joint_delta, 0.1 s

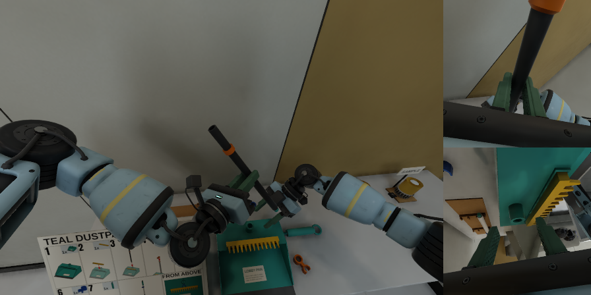R joints 58 38 -67 79 -75 72 91, 422 -142 147, -28 65 -70, -92 -40 -1, 56. L joints 99 17 -121 128 -28 -79 -39, 401 -70 395, 78 -63 1, -56 -68 46, 17. Torso joints 506. Base. Head 0 41. Camera 113 0 739, 75 0 -66, 0 -100 0

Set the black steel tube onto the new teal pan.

R500500500501500500500500 L497417496463618439387483
